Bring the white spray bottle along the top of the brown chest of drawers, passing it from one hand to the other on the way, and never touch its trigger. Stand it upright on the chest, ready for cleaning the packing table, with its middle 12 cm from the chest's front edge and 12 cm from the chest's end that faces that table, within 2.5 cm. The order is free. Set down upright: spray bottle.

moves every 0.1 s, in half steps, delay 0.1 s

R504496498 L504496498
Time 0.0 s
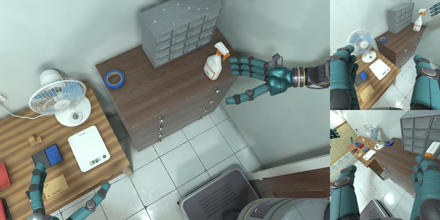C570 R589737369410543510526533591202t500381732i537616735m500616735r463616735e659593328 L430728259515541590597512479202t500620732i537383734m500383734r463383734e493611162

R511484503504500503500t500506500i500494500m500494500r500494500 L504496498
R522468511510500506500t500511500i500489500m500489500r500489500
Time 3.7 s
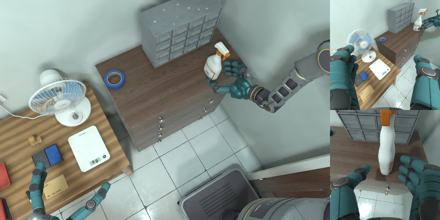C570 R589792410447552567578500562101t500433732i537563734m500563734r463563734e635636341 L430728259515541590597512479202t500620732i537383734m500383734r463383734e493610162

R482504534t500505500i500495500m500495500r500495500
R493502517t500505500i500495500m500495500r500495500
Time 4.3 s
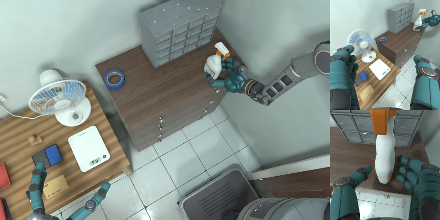C570 R584794417447553566578500562083t500442732i537554735m500553735r463553735e634638341 L430728259515541590597512479202t500620732i537383734m500383734r463383734e493610162

Rt500505500i500495500m500495500r500495500
Rt500505500i500495500m500495500r500495500
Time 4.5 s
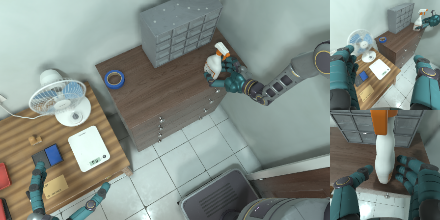C570 R584794417447553566578500562079t500444732i537551735m500551735r463551735e634638341 L430728259515541590597512479202t500620732i537383734m500383734r463383734e493610162

Rt500505500i500495500m500495500r500495500
Rt500505500i500495500m500495500r500495500
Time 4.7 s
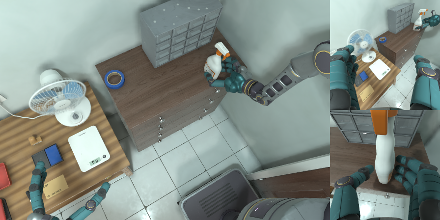C570 R584794417447553566578500562073t500447732i537549735m500548735r463548735e634638341 L430728259515541590597512479202t500620732i537383734m500383734r463383734e493610162

Rt500505500i500495500m500495500r500495500
Rt500505500i500495500m500495500r500495500
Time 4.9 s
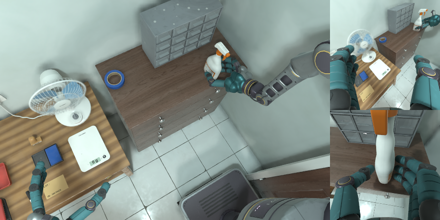C570 R584794417447553566578500562068t500449732i537546735m500545735r463545735e634638341 L430728259515541590597512479202t500620732i537383734m500383734r463383734e493610162

Rt500505500i500495500m500495500r500495500
Rt500505500i500499500m500495500r500495500
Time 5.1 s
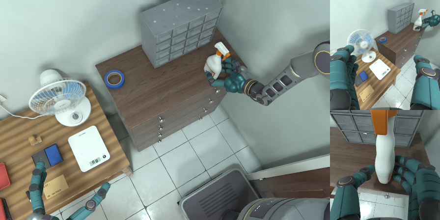C570 R584794417447553566578500562060t500453732i537542735m500541735r463541735e634638341 L430728259515541590597512479202t500620732i537383734m500383734r463383734e493610162

Rt500505500m500495500r500495500
Rt500505500i500501500m500499500r500495500
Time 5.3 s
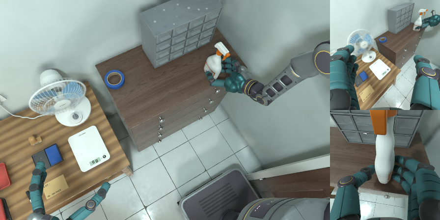C570 R584794417447553566578500562057t500455732i537542735m500540735r463539735e634638341 L430728260515541590597512479202t500620732i537383734m500383734r463383734e493610162

Rt500501500r500495500
Rr500495500
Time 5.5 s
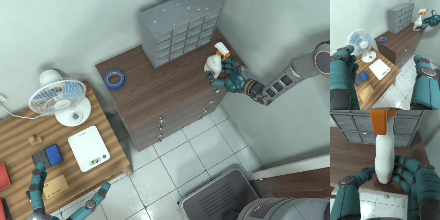C570 R584794417447553566578500562054t500457732i537542735m500540735r463536735e634638341 L430728259515541590597512479202t500620732i537383734m500383734r463383734e493611162

Rt500505498i500497499m500496499r500498499
Rt500513496i500493498m500492498r500495498
Rt500521494i500489498m500488497r500491497
Rt500522494i500489498m500488497r500490497
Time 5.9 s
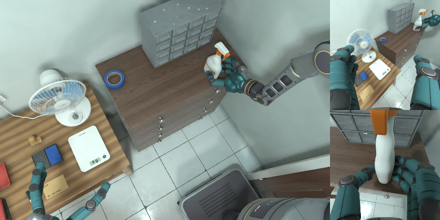C570 R584794417447553566578500562052t500458731i537541734m500539735r463535734e634638341 L430728260515541590597512479202t500620732i537383734m500383734r463383734e493611162

Rm500488497r500490497
hold
hold
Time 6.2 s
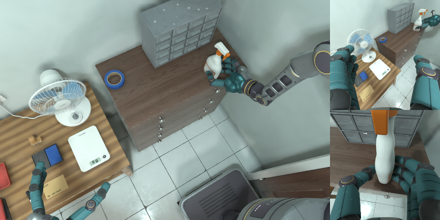C570 R584794417447553567578500562051t500459731i537541734m500539735r463535734e634638341 L430728259515541590597512479202t500620732i537383734m500383734r463383734e493610162

R504472498 L514492518497504504500t500497500i500503500m500503500r500503500
R499450494 L527490540494508505500t500491500i500509500m500509500r500509500
R478428484500492500500 L544486568488512508500t500488500i500512500m500512500r500512500
